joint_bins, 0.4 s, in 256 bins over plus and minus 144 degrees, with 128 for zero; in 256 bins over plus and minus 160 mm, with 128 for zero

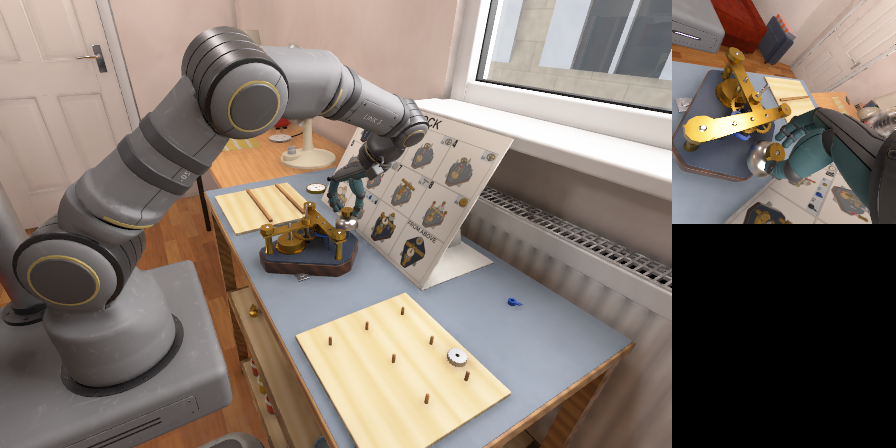R joints 19 41 34 79 14 77 -110, 481 123 94, 1 0 -100, -43 90 0, 29, tips 13 18 104, 20 60 105, 5 60 106. Torso joints 450. Base. Camera 154 -435 428, 41 76 -50, 88 -47 1

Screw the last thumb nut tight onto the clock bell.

118 138 129 110 113 149 106 91 128 128 128 128 128 128 129 128 128 128 128 128 128
